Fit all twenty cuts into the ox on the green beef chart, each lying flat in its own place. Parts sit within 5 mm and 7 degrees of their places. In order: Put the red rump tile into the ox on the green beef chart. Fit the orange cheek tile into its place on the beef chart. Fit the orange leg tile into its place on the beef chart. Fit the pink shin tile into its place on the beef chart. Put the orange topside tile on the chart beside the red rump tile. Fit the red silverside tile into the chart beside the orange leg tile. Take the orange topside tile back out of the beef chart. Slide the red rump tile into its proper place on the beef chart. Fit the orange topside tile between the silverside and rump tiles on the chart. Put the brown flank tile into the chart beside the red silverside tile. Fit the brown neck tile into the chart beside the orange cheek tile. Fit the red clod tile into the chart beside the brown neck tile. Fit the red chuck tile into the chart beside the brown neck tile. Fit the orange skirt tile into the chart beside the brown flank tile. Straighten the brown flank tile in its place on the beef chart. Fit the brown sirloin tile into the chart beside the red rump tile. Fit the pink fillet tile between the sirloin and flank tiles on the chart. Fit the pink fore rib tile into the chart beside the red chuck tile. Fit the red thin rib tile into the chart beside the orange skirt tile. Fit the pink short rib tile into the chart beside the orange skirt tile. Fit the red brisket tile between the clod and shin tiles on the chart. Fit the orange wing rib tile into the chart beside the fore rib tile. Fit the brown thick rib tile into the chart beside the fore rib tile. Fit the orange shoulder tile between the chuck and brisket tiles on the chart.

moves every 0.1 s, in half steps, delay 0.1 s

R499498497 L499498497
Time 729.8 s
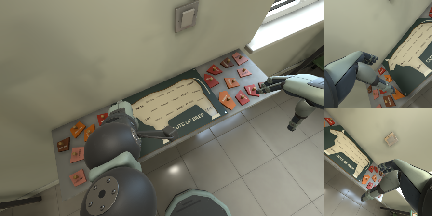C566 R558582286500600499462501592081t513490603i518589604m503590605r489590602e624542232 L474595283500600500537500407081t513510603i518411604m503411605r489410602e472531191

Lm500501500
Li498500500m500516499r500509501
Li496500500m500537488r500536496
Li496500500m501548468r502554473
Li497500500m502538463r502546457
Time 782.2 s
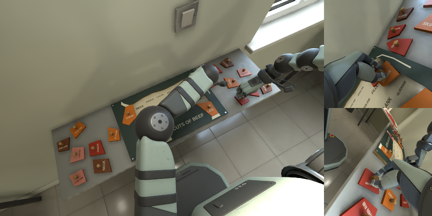C566 R583659333500600500404500473003t512528605i513551605m506537560r491534554e629559300 L532654347510599494513492401004t512475605i514453605m506463560r492466554e489583277

L496516495
L494516494500500504500
L494518494501500507500
L497520494501500512500
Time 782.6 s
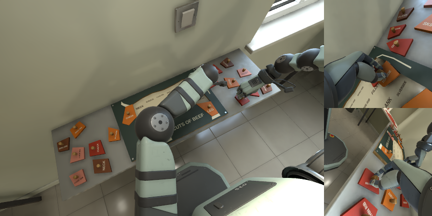C566 R583659333500600500404500473003t512528605i513551605m506537560r491534554e629559300 L532655347509599495513494401004t513475605i514454604m506463560r492466554e489583277

L498524495503500515500
L501528494503500515500
L502530496501500512500
L501532498
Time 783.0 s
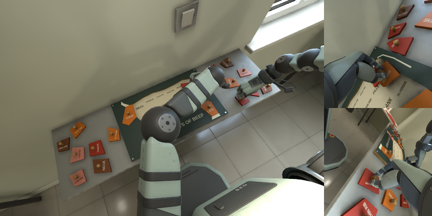C566 R583659333500600500404500473003t512528605i513551605m506537560r491534554e629559300 L533655347501600498514498401004t512475605i514454604m506463560r492466554e493583277

L501534498
L499534497
hold
hold
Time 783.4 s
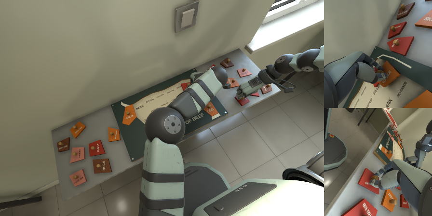C566 R583659333500600500404500473003t512528605i513551605m506537560r491534554e629559300 L533655348499600498514498401005t512476605i514455604m506463560r492466554e495583277

L500532496
L499530497495498502500
L497528496495496502500e508522502
L497528496495496502500e505530503
Le503528504
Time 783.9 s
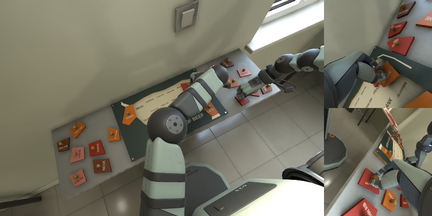C566 R583659333500600500404500473003t512528605i513551605m506537560r491534554e629559300 L533655348499600496516496401004t512476605i514455604m506463560r492466554e496585277

L498528495497498501500
hold
hold
L497522494494498494500
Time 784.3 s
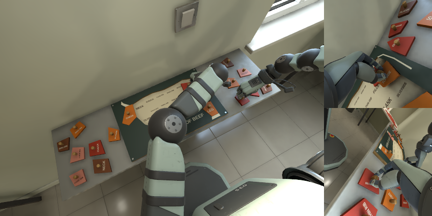C566 R583659333500600500404500473003t512528605i513551605m506537560r491534554e629559300 L533655348500600495518495402004t512476605i514455604m506463560r492466554e496586277

L495520493491494486500
L494518494492494485500
L495518493493498487500
L497522492
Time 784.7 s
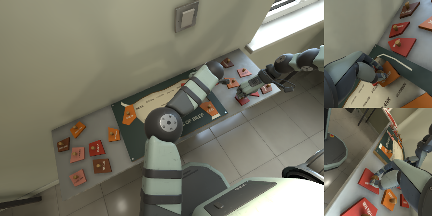C566 R583659334500600500404500473003t512528605i513551605m506537560r491534554e629559300 L532655348509599492520490403004t512476605i514455604m506463560r492466554e492586277

L497524492
L497526492
L495526493
L493528492495500504500
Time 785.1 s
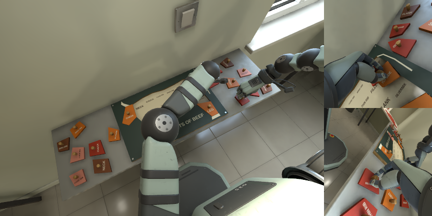C566 R583659333500600500404500473003t512528605i513551605m506537560r491534554e629559300 L532655348511599492520490403004t512476605i514456604m506463560r492466554e492586277

L495528493498500508500
L496532491500500513500
L497534492501502516500
L501538494501502514500e518536500
